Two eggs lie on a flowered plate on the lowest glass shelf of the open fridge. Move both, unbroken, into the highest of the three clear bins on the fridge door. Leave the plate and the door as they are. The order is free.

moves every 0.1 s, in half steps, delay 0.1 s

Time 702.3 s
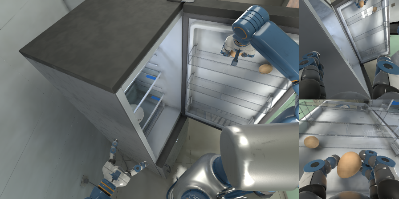C555 R576626387521588542413498549036t500470615i515529617m484529617e606618313 L456658295551511585578536449114t500572616i515429617m485429617e490616219

R509562509479500511500
R507554507483500510500
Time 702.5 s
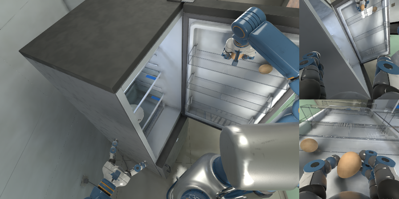C555 R578634389520592534414500550036t500470615i515529617m484529617e606618313 L456658295551511585578536449114t500572616i515429617m485429617e490616219

R503544508487500508500
R503534506489500508500
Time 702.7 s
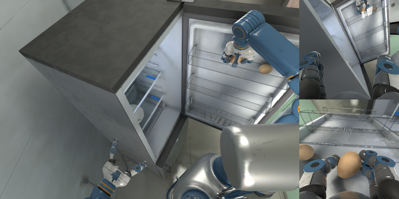C555 R579640390516595528414500550036t500470615i515529617m484529617e606618314 L456658295551511585578536449114t500572616i515429617m485429617e490616219

R502522502
R502508500498500502500
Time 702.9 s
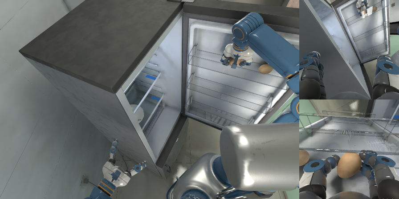C555 R579644391514596524413500550036t500470615i515529617m484529617e606618314 L456658295551511585578536449114t500572616i515429617m485429617e490616219

hold
hold
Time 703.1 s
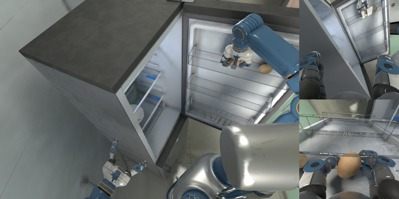C555 R579645391513597523413500550036t500470615i515529617m484529617e606618314 L456658295551511585578536449114t500572616i515429617m485429617e490616219

R500498500
Rt500502499i499498499m501497499
R502500498t500499500i500499500m500499500
R504502497i500501500m500501500
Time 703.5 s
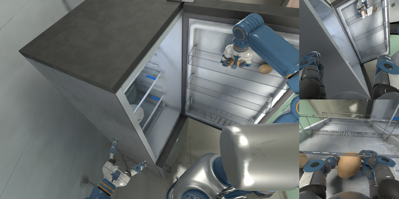C555 R579645391513597523413500550036t500470615i515529617m484529617e606618314 L456658295551511585578536449114t500572616i515429617m485429617e490616219

R506502497t500499500i500502500m500502500
R508500497t500498500i500503500m500503500
